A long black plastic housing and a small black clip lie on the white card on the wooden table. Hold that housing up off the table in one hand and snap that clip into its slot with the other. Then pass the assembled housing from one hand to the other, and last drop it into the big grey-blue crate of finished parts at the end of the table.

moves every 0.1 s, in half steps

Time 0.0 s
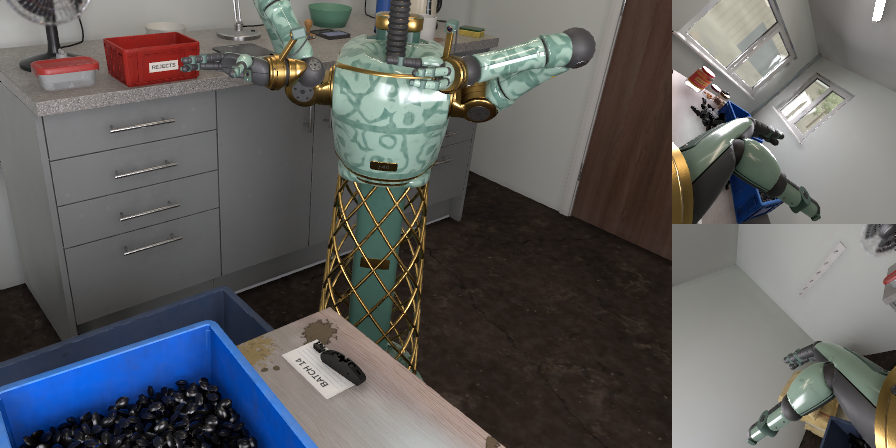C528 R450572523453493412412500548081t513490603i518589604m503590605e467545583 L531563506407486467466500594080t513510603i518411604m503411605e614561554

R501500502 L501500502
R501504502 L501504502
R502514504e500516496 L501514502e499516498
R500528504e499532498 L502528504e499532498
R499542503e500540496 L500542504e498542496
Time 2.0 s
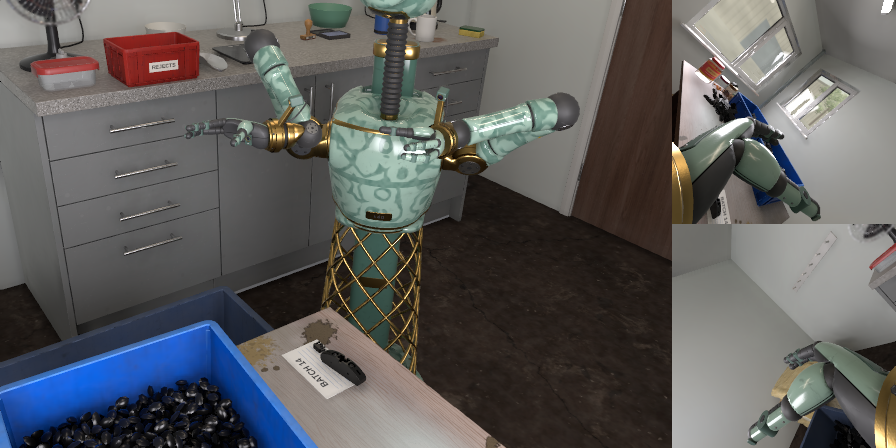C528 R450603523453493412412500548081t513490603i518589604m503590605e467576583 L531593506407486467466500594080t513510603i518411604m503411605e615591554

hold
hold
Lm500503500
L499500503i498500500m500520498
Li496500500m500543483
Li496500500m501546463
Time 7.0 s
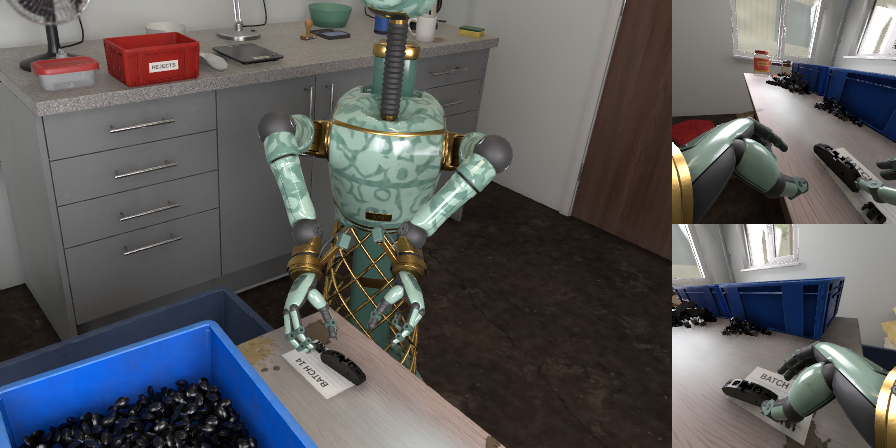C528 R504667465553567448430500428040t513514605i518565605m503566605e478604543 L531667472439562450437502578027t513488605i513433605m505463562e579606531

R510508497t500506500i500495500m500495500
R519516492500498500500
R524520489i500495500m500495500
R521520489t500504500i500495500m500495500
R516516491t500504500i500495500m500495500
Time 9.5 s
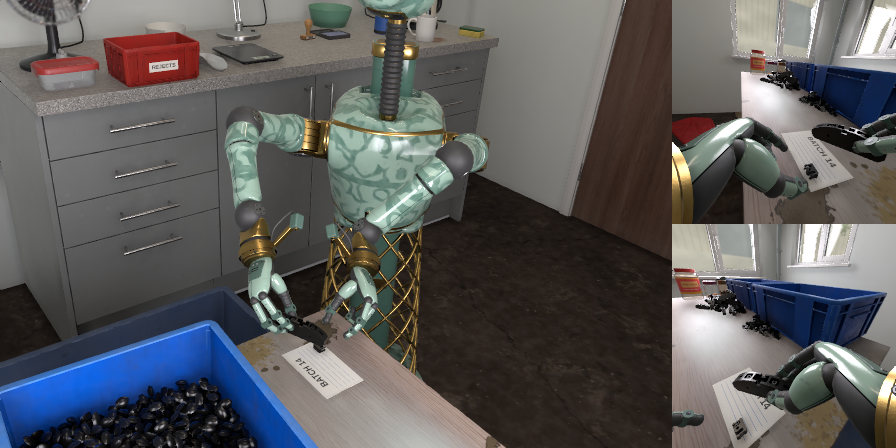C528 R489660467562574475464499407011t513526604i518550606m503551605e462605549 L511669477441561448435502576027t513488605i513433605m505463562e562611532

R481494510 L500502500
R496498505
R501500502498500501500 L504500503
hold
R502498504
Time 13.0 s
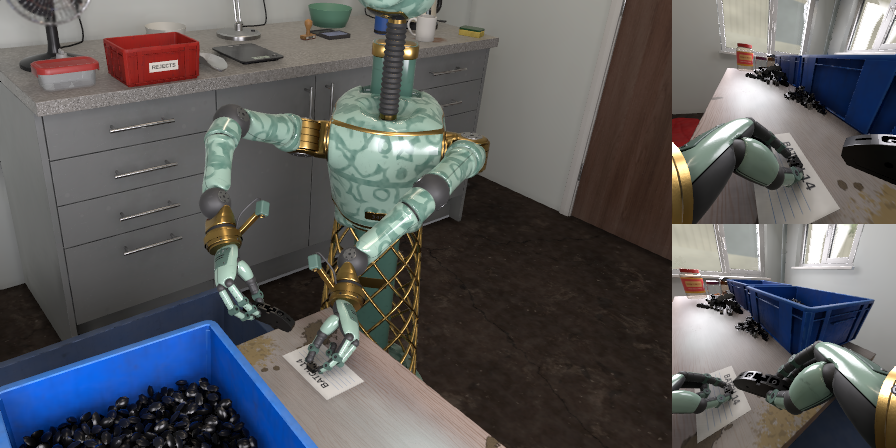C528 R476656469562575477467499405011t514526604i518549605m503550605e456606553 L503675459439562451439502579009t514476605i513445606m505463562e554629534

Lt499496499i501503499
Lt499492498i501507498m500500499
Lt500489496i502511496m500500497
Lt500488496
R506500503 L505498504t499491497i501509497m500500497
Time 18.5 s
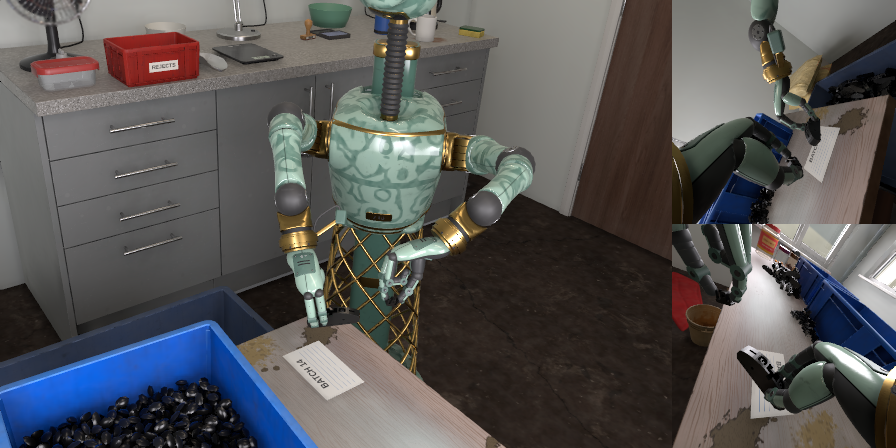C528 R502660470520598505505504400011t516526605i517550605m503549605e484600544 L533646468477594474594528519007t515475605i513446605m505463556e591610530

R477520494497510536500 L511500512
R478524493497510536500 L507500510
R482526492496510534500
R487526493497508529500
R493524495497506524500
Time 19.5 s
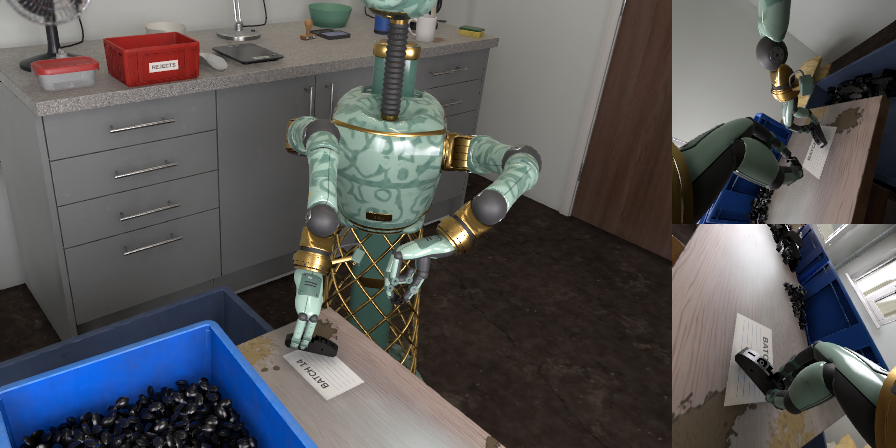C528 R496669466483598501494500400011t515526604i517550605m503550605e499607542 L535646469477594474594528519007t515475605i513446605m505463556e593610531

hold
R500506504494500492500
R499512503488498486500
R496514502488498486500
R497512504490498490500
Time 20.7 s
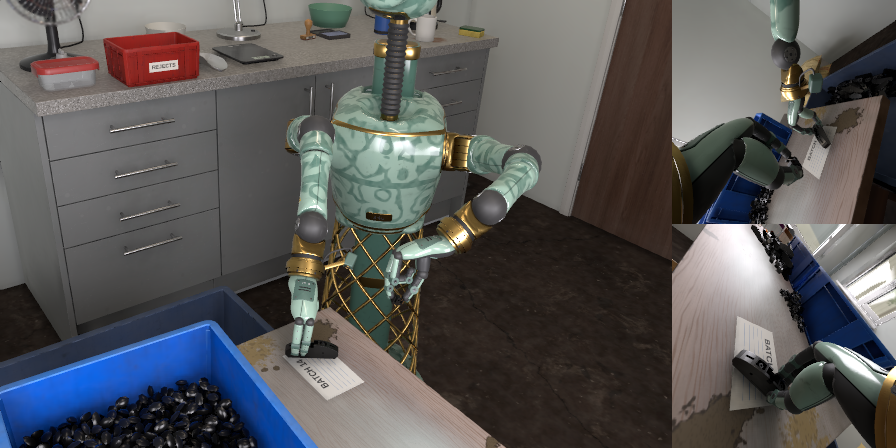C528 R496672466492599493495492400012t513526605i517549605m504551606e497605542 L535646469477594474594528519007t515475605i513446605m505463556e593610531

Rt500504499i500498499m500499499
Rt500499500i500501500m500501500
R497500504501500497500t500498500i500502500m500502500
R496500505501500486500t500497500i500503500m500503500
R494500506500498475500t500496500i500504500m500504500
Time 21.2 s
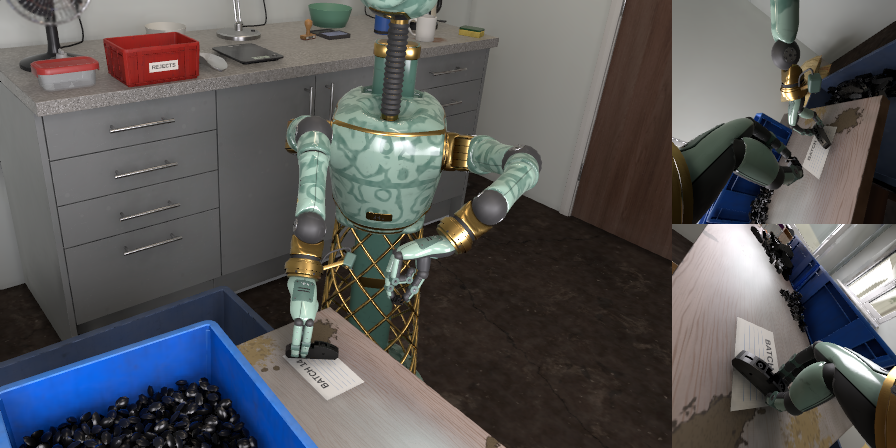C528 R496673466496600493495493400017t513523605i518552605m504553606e494605542 L535646469477594474594528519007t515475605i513446605m505463556e593610531

R491498505501498468500t500491500i500510500m500510500
R488498504501498463500t500493500i500509500
R491498505500498462500t500496500
R491498505501498463500
R491500505501500463500i500501500 Lt499495499
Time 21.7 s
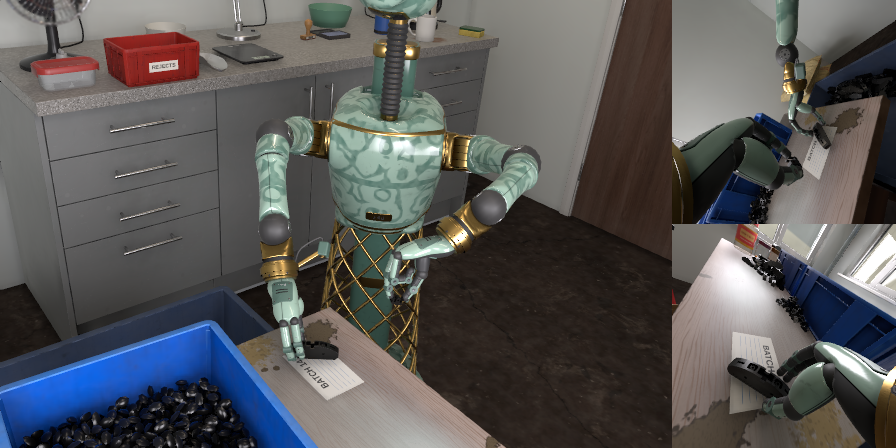C528 R495672466526596494495495400034t512516605i518562605m504563606e475609542 L535646469477594474594528519007t515475605i513446605m505463556e593610531

R493502504501500463500 L501500506
R494502506501498463500
R494502506501498463500
R494502506501498463500
R496504505501498463500
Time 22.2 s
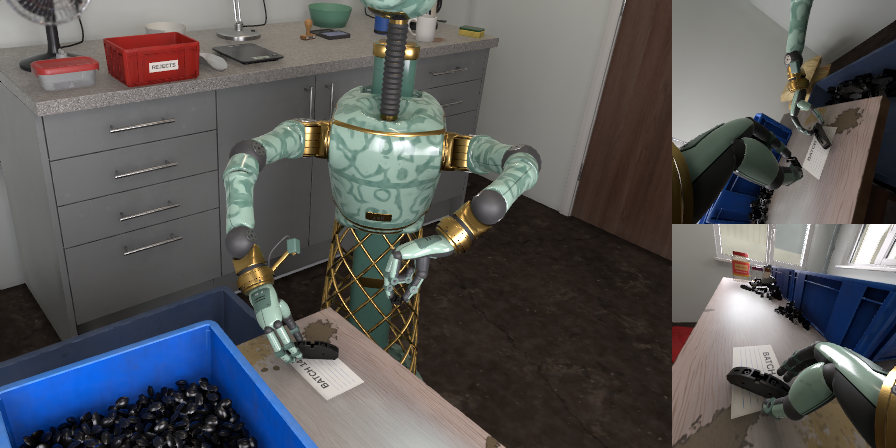C528 R494672466560580496495498400034t512516605i518562605m504563606e464621543 L535646469478594474594528519007t514475605i513446605m505463556e593610531

R496504505501498468500
R497504506500500475500
R501502506501500486500
R504498507
hold
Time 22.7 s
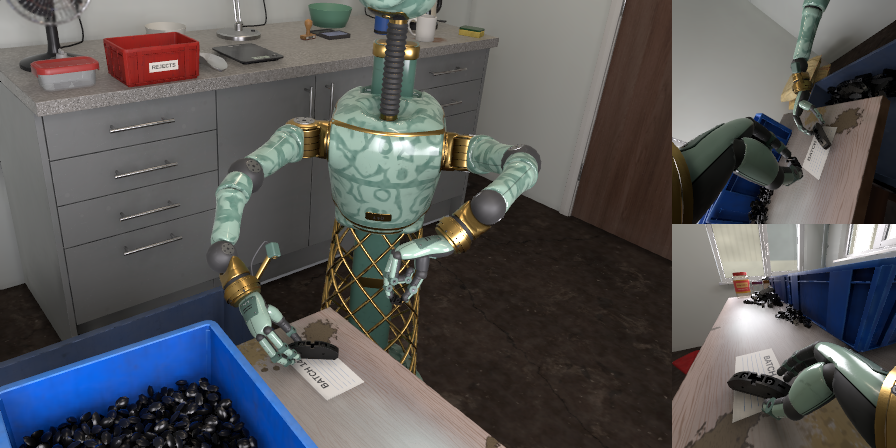C528 R493673466575567497496500400034t512516605i518562605m504563606e463629543 L535646469478594474594528519007t514475605i513446605m505463556e593610531

hold
hold
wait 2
R503498510
hold
hold
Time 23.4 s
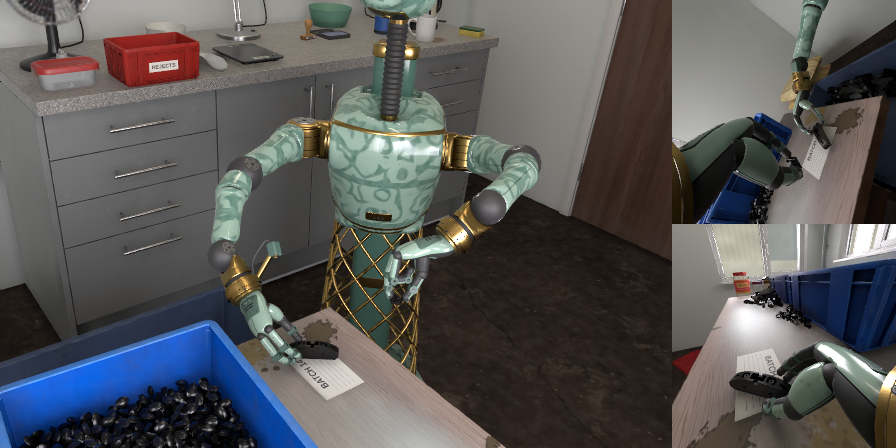C528 R493673466574567497496500400034t512516605i518562605m504563606e462629544 L535646469478594474594528519007t514475605i513446605m505463556e593610531

hold
R505500509t500507500i500495500m500494500
R509502509498500501500
R508500507i500495500m500494500 Lt501495499i500505499
R506498508t500506500i500495500m500494500
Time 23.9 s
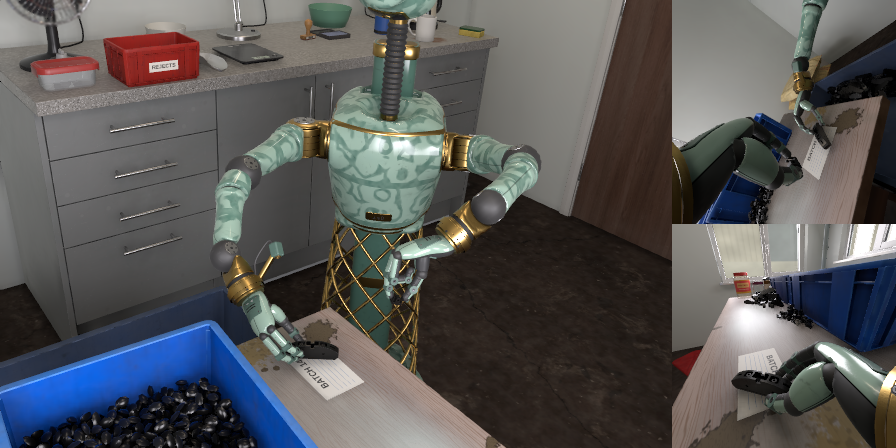C528 R494673467574567497496500400022t513522605i518557605m504557606e462628544 L535646469478594474594528519007t514475605i513446605m505463556e593610531

Ri500495500m500494500
R503500505t500505500i500495500m500494500
Rt500506500i500495500m500494500
R503498505t500501499i500495500m500499499
Rt500504499i500499500m500498499
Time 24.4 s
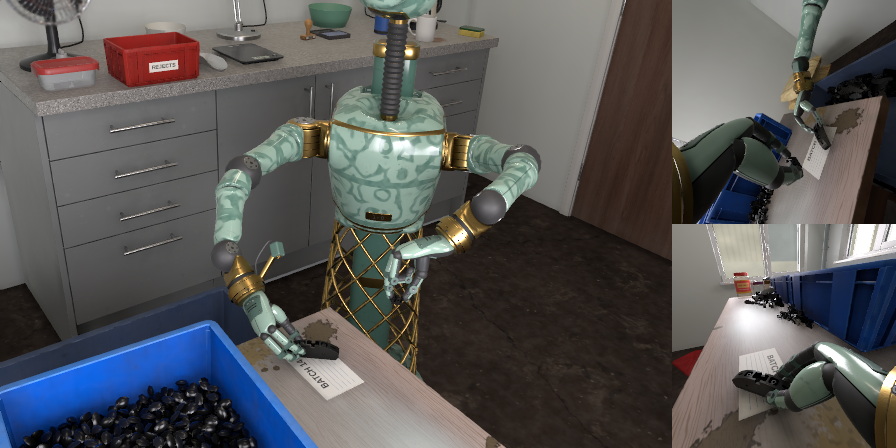C528 R494673467574567497496500400014t513525605i518551606m504551606e462628544 L535646469478594474594528519007t515474605i513446605m505463556e593610531

Rt501509497i500497498m500496498
Rt501515496i500494497m500495498
Rt501517495i500491497m500494498
R501496506t501515495 L499498507
R504486507498498501500i499491497m500493497 L486496512503498501500
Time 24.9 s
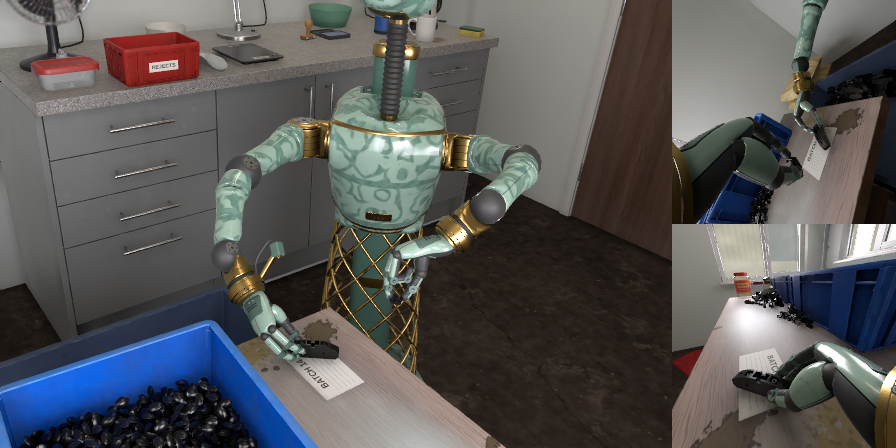C528 R494673467574567497496500400011t513528605i518551605m504551606e462628544 L534645469477594474594528519007t515474605i513446605m505463556e593610531

R505474509497492504500 L469494519504498500500
R508456511495486507500 L453492527508498498500
R517444516494480510500 L442490531510498497500
R527442524492476511500 L441492529511496499500
R532448530491472512500 L448498526509496500500
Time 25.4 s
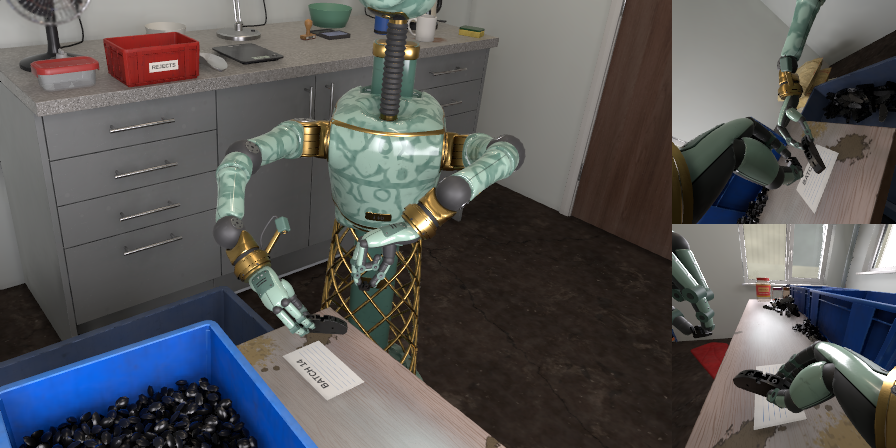C528 R498660470568573505513494401011t513527605i517551605m503551606e462620544 L520643476480596482594524524007t515474605i513446605m505463556e585606531

R536456533491474512500 L458504518509498500500
R535468531492478511500 L465508514511498499500
R526480522495484507500 L472512508511496499500
R515490515497492504500 L481516503509496500500
R509496509 L490512503
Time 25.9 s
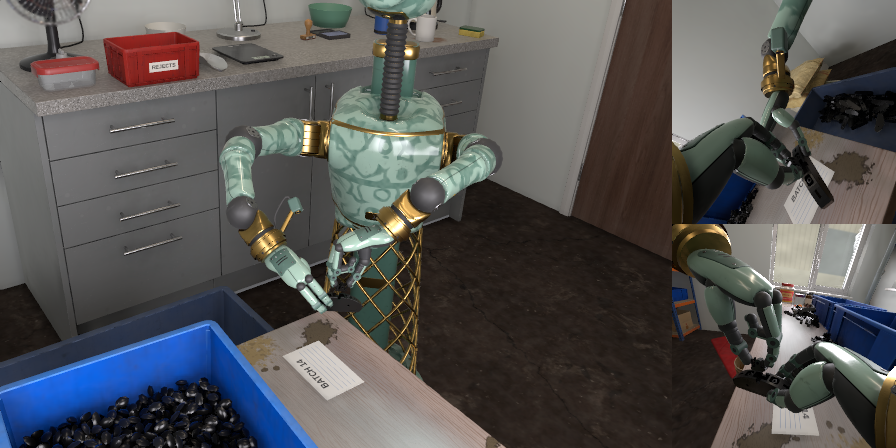C528 R504654475561578511528491405011t513527605i517551605m503551606e462614546 L511647477481598490593521529007t515474605i513446605m505463556e575608530

R506498506500498500500
R503498505 L504500507500500500500
hold
hold
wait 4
R502500504 L504500507
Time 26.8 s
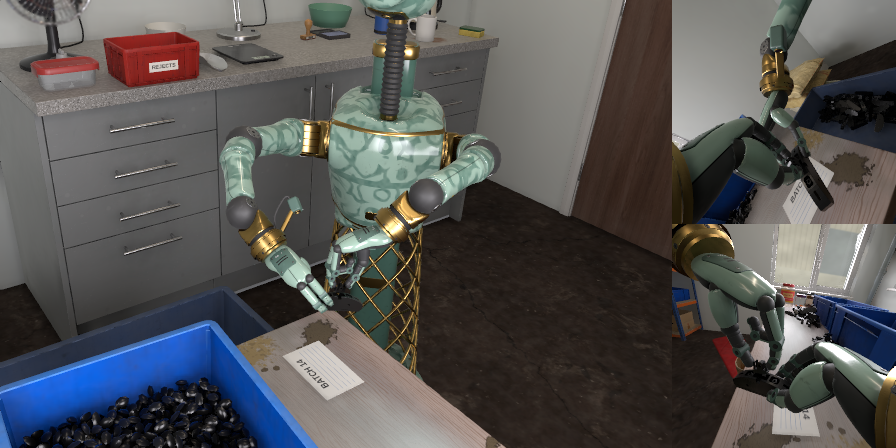C528 R504654475561578511529491405011t513527605i517551605m503551606e462614546 L511647477481598490593521529007t515474605i513446605m505463556e574608530

hold
hold
Lt499496499
hold
R506500506496498500500 L506500508
R510500506491490500500 L510502510499502498500
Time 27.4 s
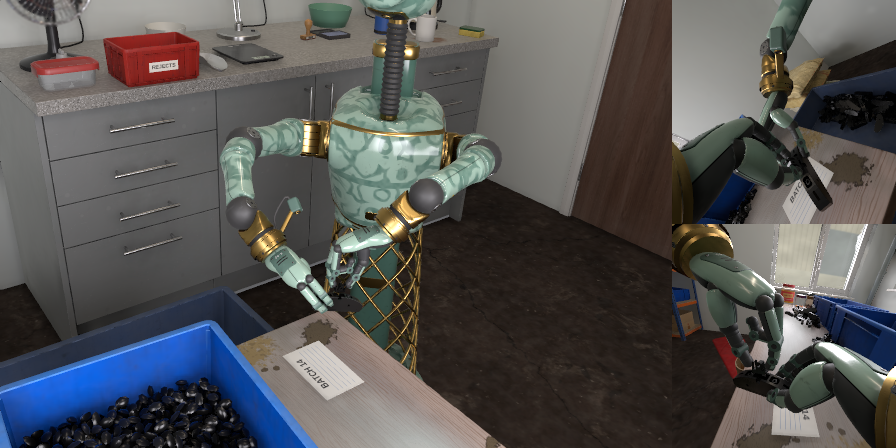C528 R504654475561578511530490405011t513527605i517551605m503551606e462614546 L511647478481598490594521529007t514475605i513446605m505463556e575608530

R511500508493488499500 L510502510
R507498505495492498500 L506506508500502500500
R503498505 L503508505
R503500505500500500500 L502508504503500501500
L502506504
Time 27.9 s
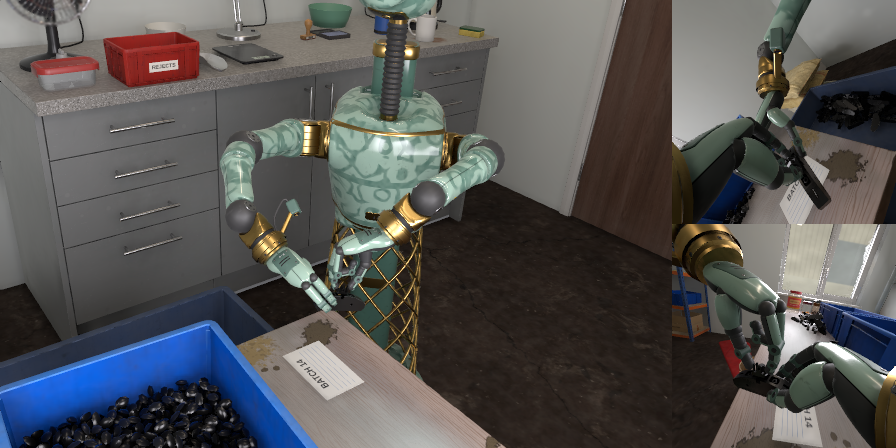C528 R505654475561578511535486408011t513527605i517551605m503551606e463616545 L512648478482598491594520528007t514475605i513446605m505463556e576608530

L505502502496500500500
Rt500515495m500494498 L504502503486498496500
L501502506477496492500
L499502512472494490500
L500506513469494489500
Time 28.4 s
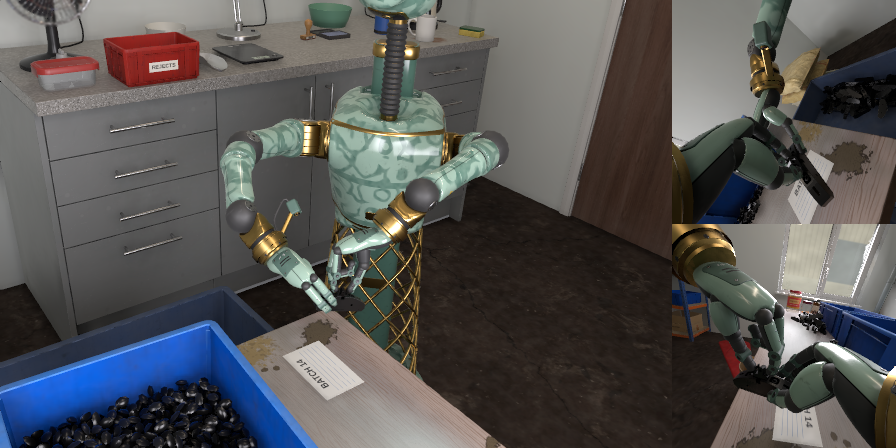C528 R506654475561578511535486408011t512527605i517551605m503551606e463616545 L512649478487596477594519527007t514475605i513446605m505463556e578603532

L499508514467494490500t500495498i501506498
L497508515467494488500t500494498i501507498
L498504513475496491500t500492498i501508498m500499499
Lt501495499i501505499
hold
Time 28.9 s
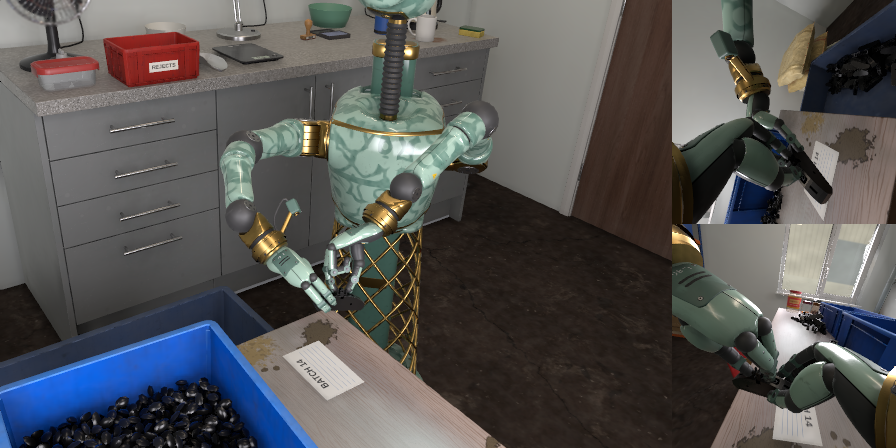C528 R505654475561578511535486408011t512527605i517551605m503551606e463616545 L512650480496589454595518527007t514474604i513446605m505463555e573593539

Lm500500501
hold
Lt500496499
hold
hold
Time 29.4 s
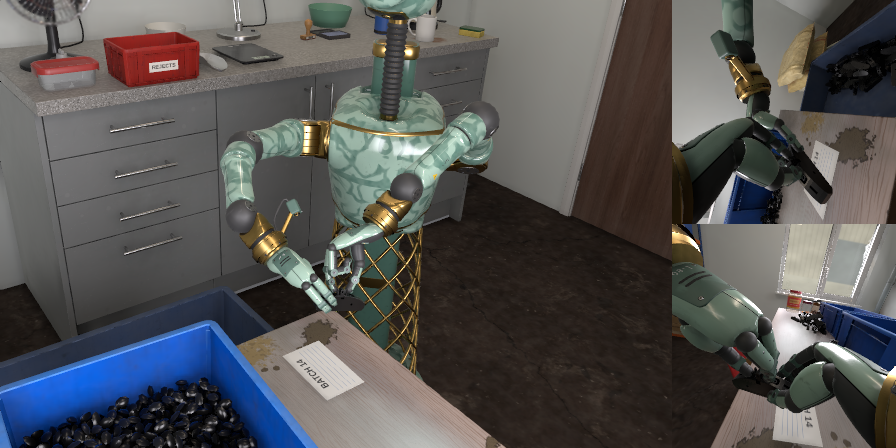C528 R506654475561578511535486408011t512527605i517551605m503551606e463616545 L512650479496589455595518527008t514475605i513446605m505463556e573593539

hold
hold
L501500502
hold
hold
hold
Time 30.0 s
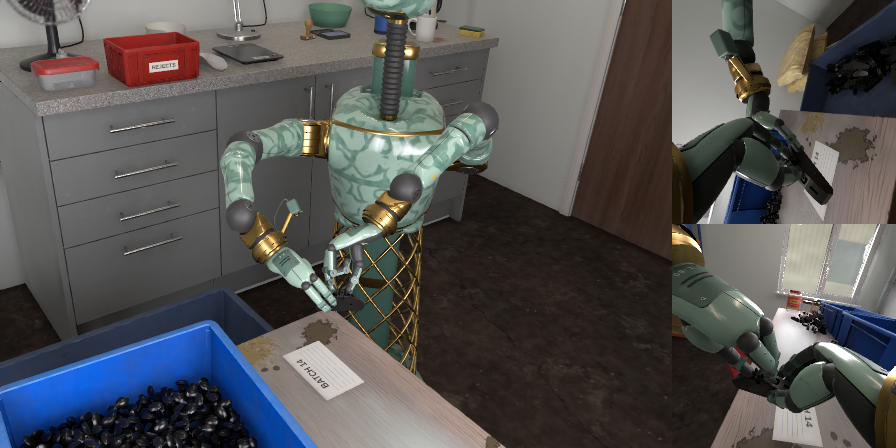C528 R506654475561578511535486408011t512527605i517551605m503551606e463616545 L511650479496589455595518527008t514475605i513446605m505463556e573593539

Lt500498499i500503499
L504502503t500499500i500501500
Lt500501500i500498500
Lt500503500i500497500
Lt500504500i500496500
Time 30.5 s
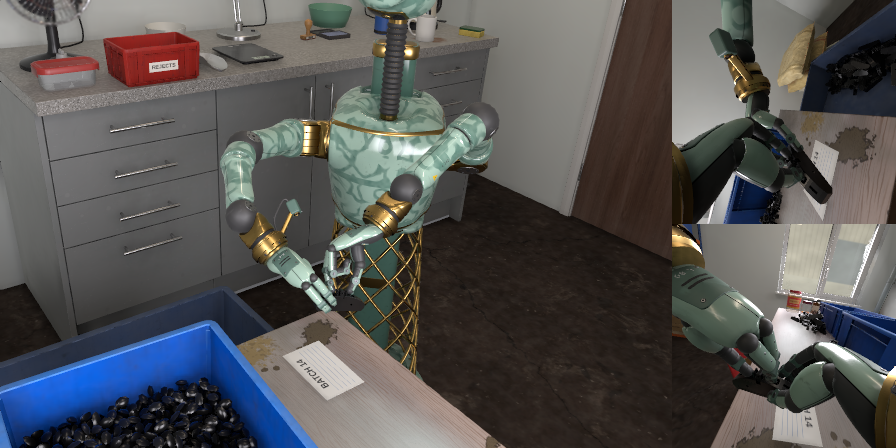C528 R505654475561578511535486408011t512527605i517551605m503551606e463616545 L512651479496589455595518527010t514476605i513444605m505463556e573593539

Lt500506500i500495500m500500501
Lt499504500m500501503
Li500498500m500500504
Lm500500505
hold
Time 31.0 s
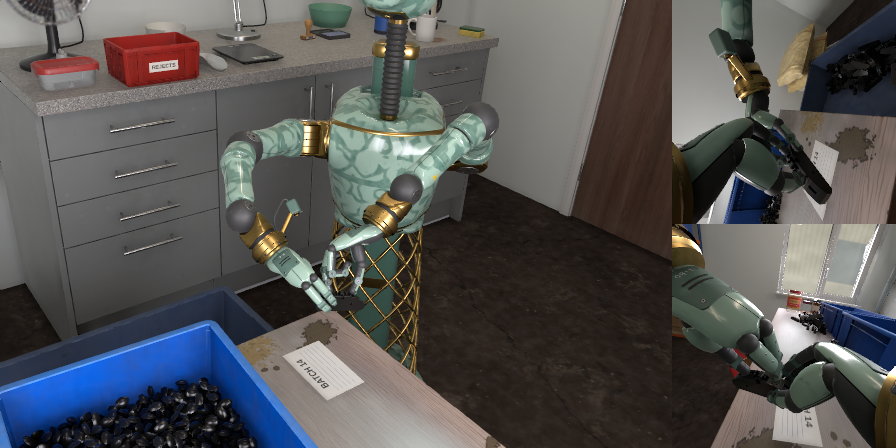C528 R505654475561578511535486408011t512527605i517551605m503551606e463616545 L512651479496589455595518527018t513482605i513439605m505463561e573593539

L502498504496498502500t500504500i500497500
L502496508491494509500t500510500i500490500m500500501
L503492514485490519500
R501500506504504498500 L504492516482488526500
R499500507507508496500 L504492516481488528500
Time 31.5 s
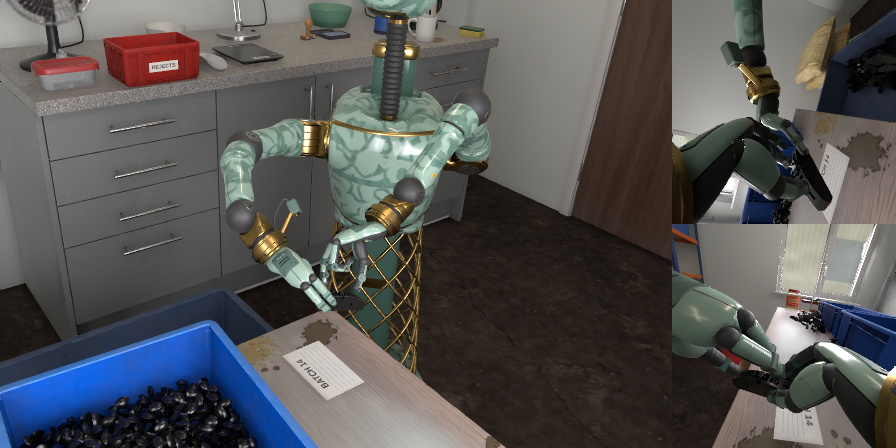C528 R505654475562577512533487407011t512527605i517551605m503551606e462616545 L512649481487582444588535531032t513491605i513430605m505463562e569588544

R498502508512512493500 L505496513483490532500
R496502509518516491500 L505498513484492534500
R496502509521520489500 L504500512488494533500
R496502509525524487500 L501502511492496532500
R494504510526524486500 L502502508496496530500
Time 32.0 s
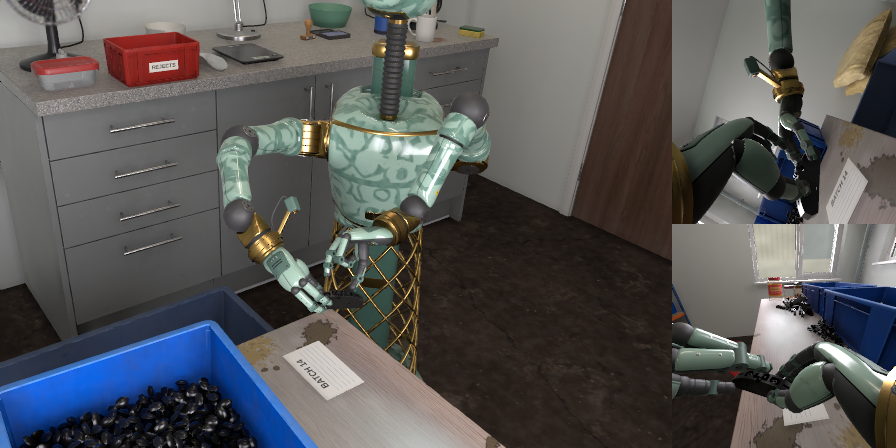C528 R504655477572568514515503401011t512527605i517551605m503551606e460614547 L511648483468569434572563531032t513491605i513429605m505463562e568590543

R494502510525524487500 L504502507498496526500
R497502511525524487500 L503504505500496525500
R497502511525524487500 L503504505502494524500
R495504512525524487500 L502504504504492525500
R495502512525524487500 L502504504504492525500e510532476
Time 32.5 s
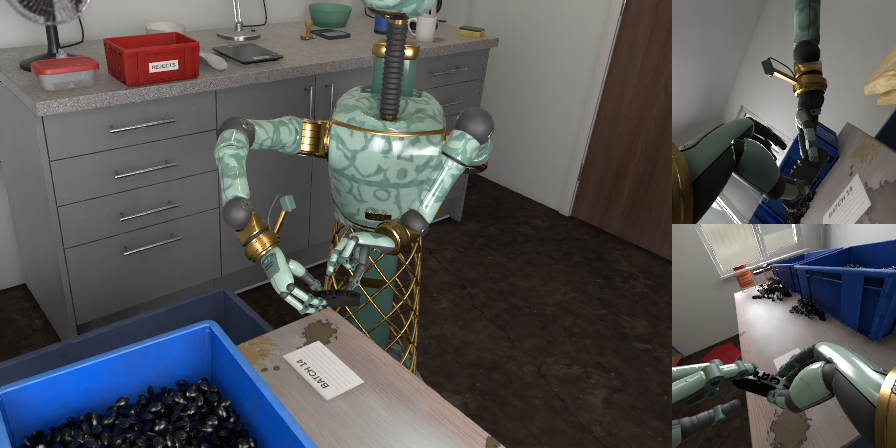C528 R502655479583554510495526404011t512527605i517551605m503551606e458610549 L511649484457561433553577536032t513491605i513429605m505463562e571596537

R498502513526524486500 L503506501502490524500
R498502513525522487500 L503508501503488523500
R499500510521520489500 L500508500502488521500
R499500510518516491500 L498506501501488520500
R501500506511510494500 L500504500
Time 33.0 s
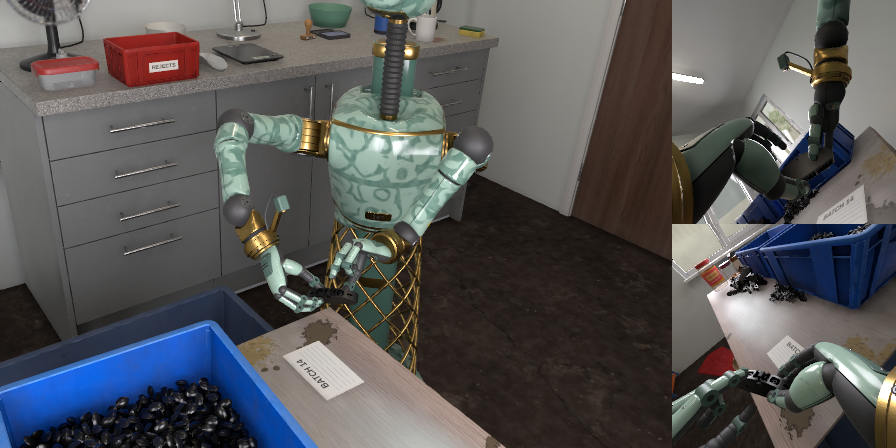C528 R501656480590543504482546413011t512527605i517551605m503551606e458607551 L511651483453553430533585542032t513491605i513429605m505463562e570603533

hold
hold
hold
L497506495501500502500t500493500i500505500
Rt502514496m501493497 L491514487
R502500504 L490514485503500501500i500505500
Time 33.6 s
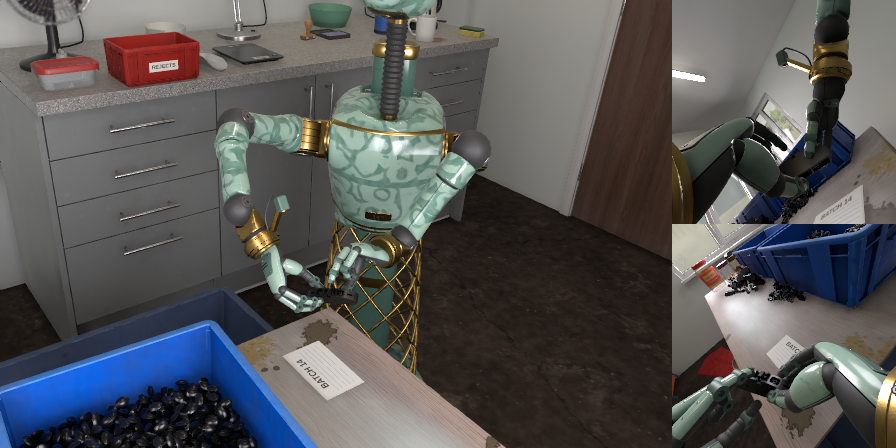C528 R502655480590543503481546413011t512527605i517551605m503551606e458607551 L510652482453553430532585542028t513488605i513432605m505463562e569606532

L492510489t500496500i500505500
L497504495t500496500i500505500
Li500505500
Lt500496500i500505500
Lt500495500i500505500
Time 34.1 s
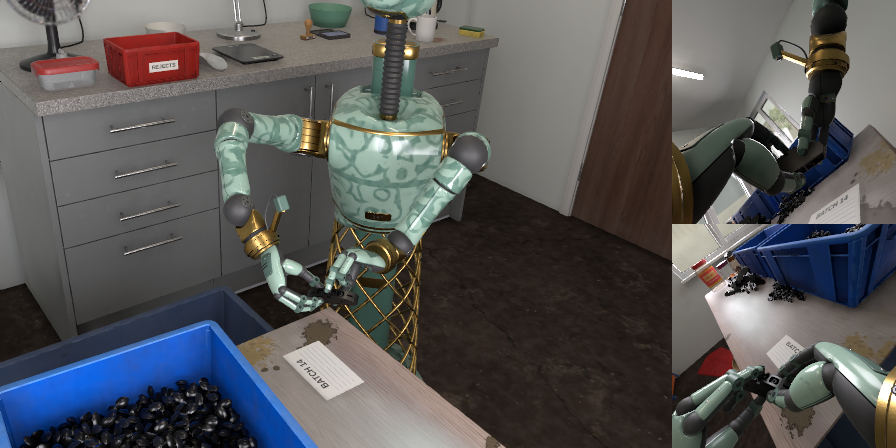C528 R502656480590543504481546413011t513527605i517551605m504551606e458607551 L508654480452554431532584543018t513482605i513439606m505463562e569607532

Lt499499500i500502500
Lt500489497i501512497m500500499
Lt502474491i504527490m500500497
Lt505461480i507539479
Lt505459478i506541476m500500497
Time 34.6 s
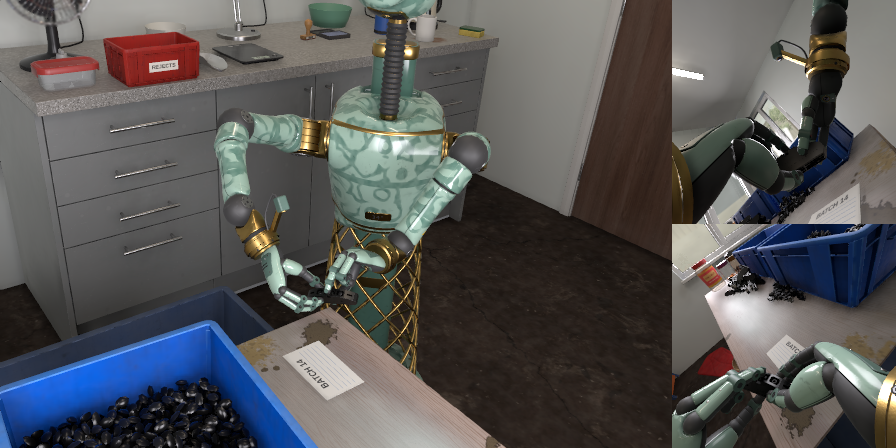C528 R502656480590543504481546413011t513527605i517551605m504551606e458607551 L508654480452554431532584543014t513479604i515441605m505463560e569607532

Lt506459478i506541476m500500497
hold
Lm500500497
hold
Li508541476m500500498
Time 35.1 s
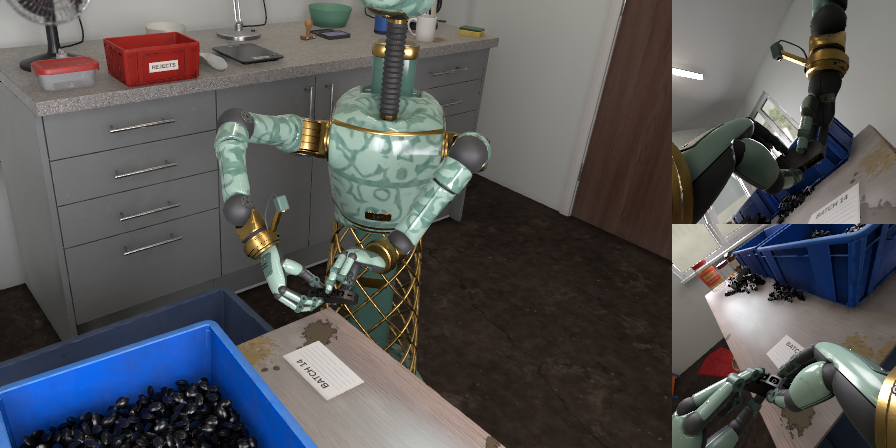C528 R501655480590543504481546413011t513527605i517551605m504550606e458607551 L508654480452554431532584543013t513478604i513441605m505463555e569607532

Rt500515495 Lm500500498
hold
Lm500499498
L503498501
hold
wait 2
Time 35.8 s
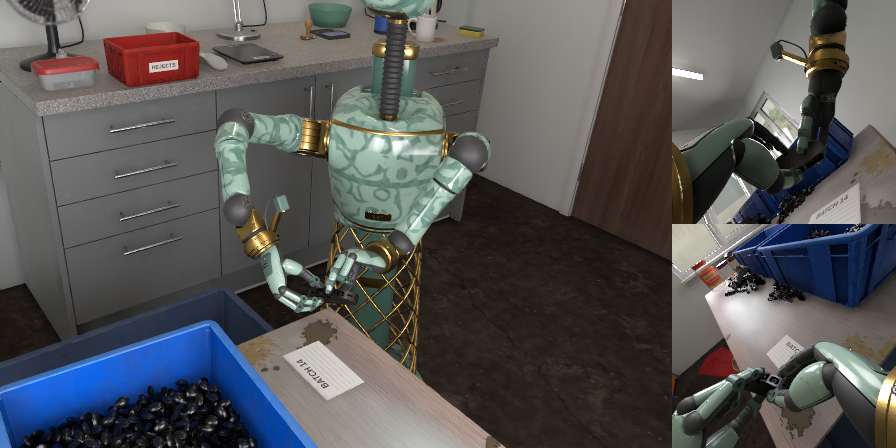C528 R502655480590543504481546413011t513527605i517551605m504551606e458607551 L508654480452554431532584543013t513478604i513442605m505462553e569607532

Lt503471488i505529488
L505498502t501493498i501508498
Lt500501500i500499500
L504498500501500502500t500502500i501497500
L505498502t499502500i500496500
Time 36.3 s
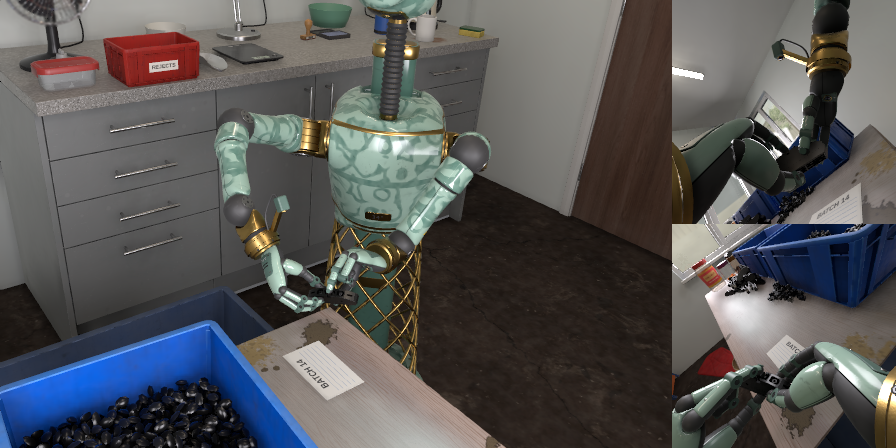C528 R502656480590543504481546413011t513527605i517551605m504551606e458607551 L509654479452554431532584544018t514481604i513439605m505462553e569607532

L508500502500498504500t499505499i500495500m500500501
L515500499500496509500t499507499i500495500m500501504
L521498498501494511500t500504500i500499500m500502506
L521498498502494508500m500501506
L518498499502496508500i500501500m500500505
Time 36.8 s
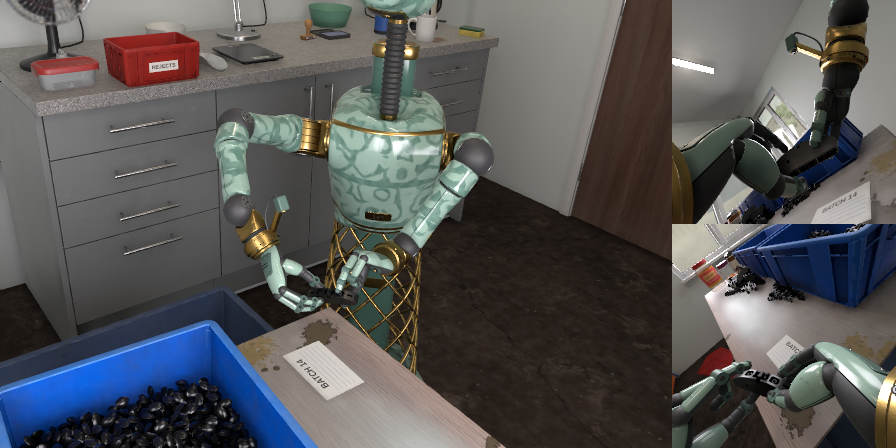C528 R502656480590543504481546413011t513527605i517551605m504551606e458607551 L513654478451551429524586546025t513487604i513435605m505464559e571608531

Lt500499500m500500504
hold
L503500501
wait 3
Lt500496500i500504500
L503500501500502500500
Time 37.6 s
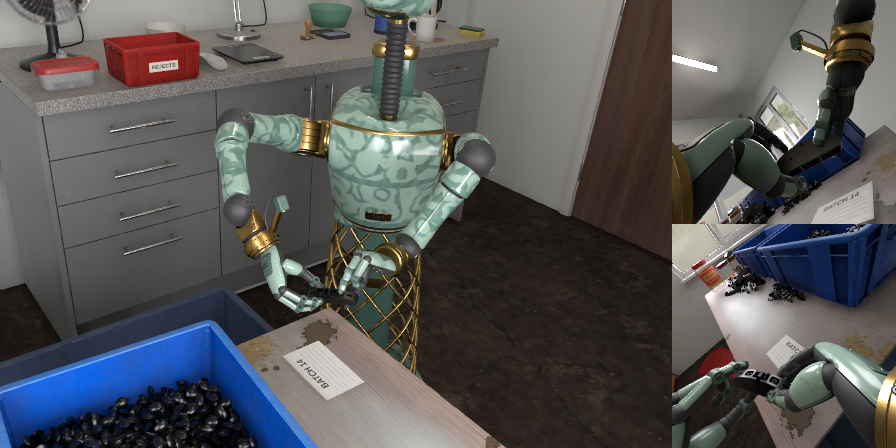C528 R502656480590543504481546413011t513527605i517551605m504551606e458607551 L513654478451551429523586546023t513486604i513436605m505464562e572608531

Lt500496500i500504500
Lt500496500i500504500
Li500504500
Lt500497500i500504500
Lt500497500i500504500
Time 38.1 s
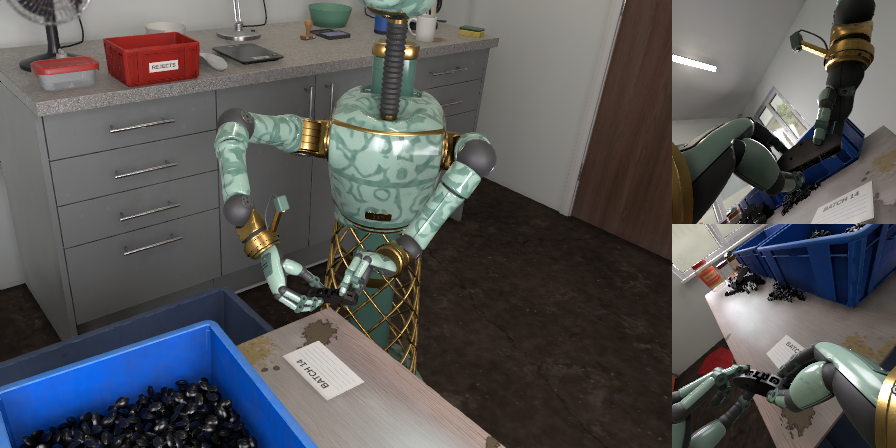C528 R502656480590543504481546413011t513527605i517551605m504551606e458607551 L514654478450551430523586546015t513481604i513442605m505464562e572608531

Lt500497500i500504500
Lt500496500i500501500
Li501504499
Lt500492498i501509497m500500498
Lt501489497i502514496m500500497
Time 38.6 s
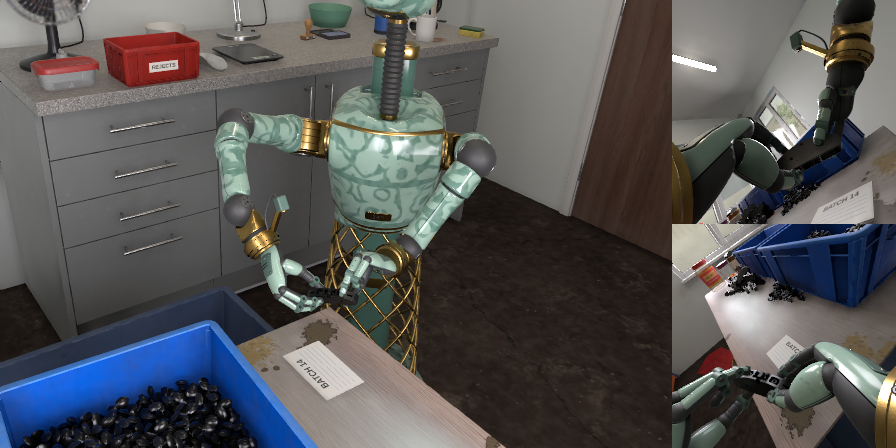C528 R501656480590543504481546413011t513527605i517551605m504551606e458607551 L514654478450551430523586546011t513478604i513445605m505464561e572608531

Lt501488496
Lt501487496i502514496m500500497
hold
Lt501487497m500500497
Lt501486497
Lm500500497
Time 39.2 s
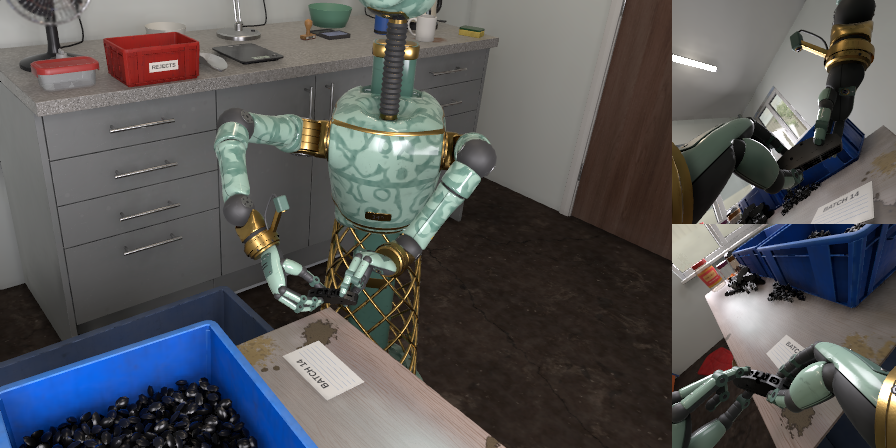C528 R501656480590543504481546413011t513527605i517551605m504551606e458607551 L514654478450551430523586546010t513478604i513445605m505464556e572608531

Lt501486496
Rt500511497i500494498m500496498
R500498504t500504499i500498499m500498499 Lm500499498
Rt500499500i500501500m500501500
Rt500498500i500502500m500502500
R496496502t500497500i500503500m500503500
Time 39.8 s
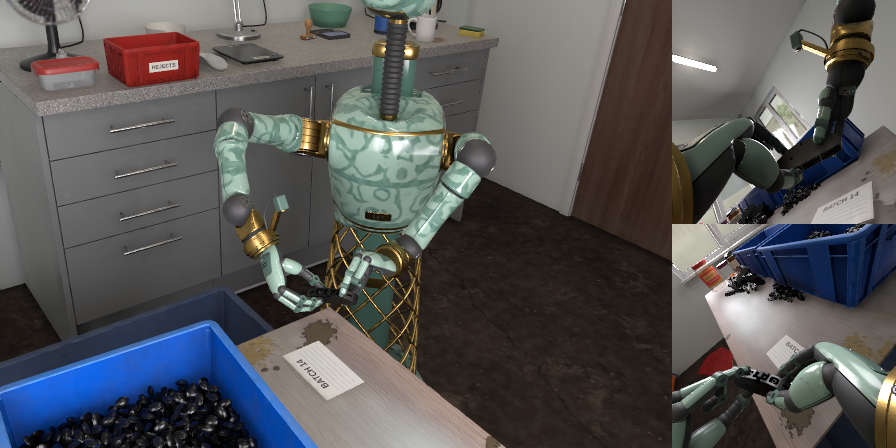C528 R501655480590543504481546413015t513525605i518553605m504552606e458607551 L513654478450551430523586546011t513477604i513445605m505463553e572608531

R480482501t500496500i500504500m500504500
R461464503t500489499i500511500m500511499 L500498504
R446448502t500489499i500511500m500512499 L485498515502504499500
R444442501 L470502528504510498500
R455450501m500504500 L451508540505516497500
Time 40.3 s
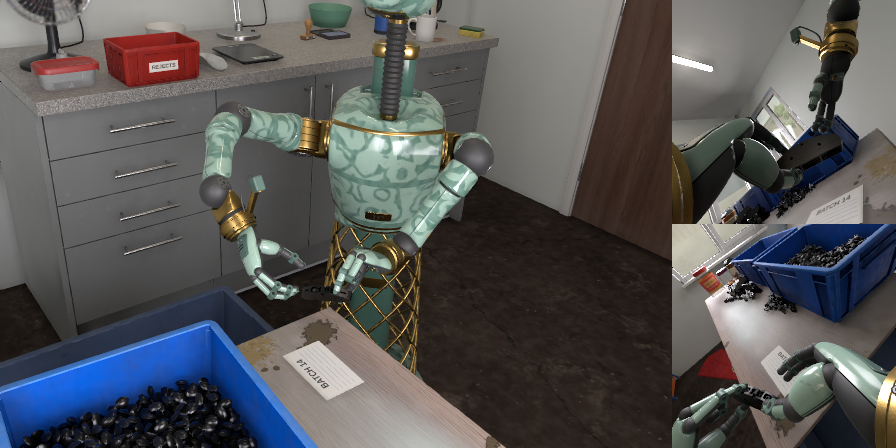C528 R490645480590543503481546413038t512514604i518565605m504565605e456604554 L510654481448553432525585547011t513477604i513445605m505463553e571608531

R471464502t500499500 L438514549504518495500
R488480502 L430524556506520494500
L427534558506522494500
L430546556506524494500e466544500
R503500505 L433556552506522494500e480566493
